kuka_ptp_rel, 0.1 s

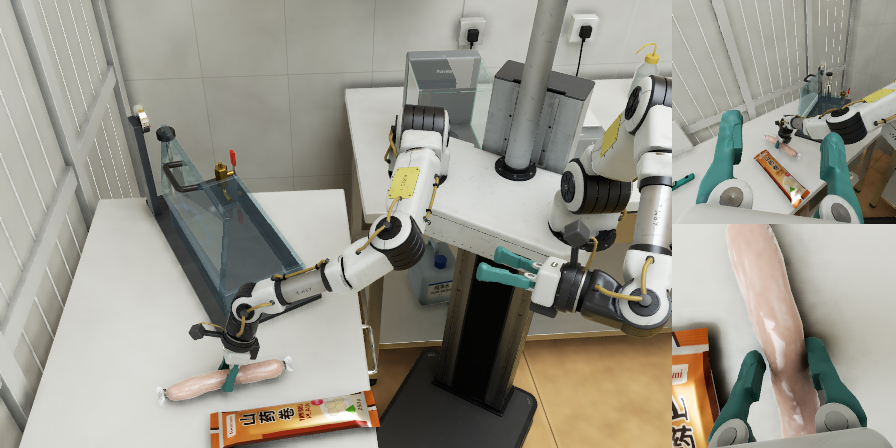R joints -24 104 -67 78 -61 -48 -27, 555 -356 25, 36 -14 -92, -66 -74 -15, 37. L joints 35 21 20 100 -107 -97 -144, 462 115 516, 3 -100 -7, -92 0 -38, 72. Torso joints 818. Camera 1132 260 1154, -65 -39 -66, -52 86 0

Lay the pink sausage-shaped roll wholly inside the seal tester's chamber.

R: PTP_REL {A1 -1.41, A2 -1.78, A3 -0.53, A4 2.79, A5 -0.98, A6 -1.12, A7 0.22}
R: GRIP(33.3)
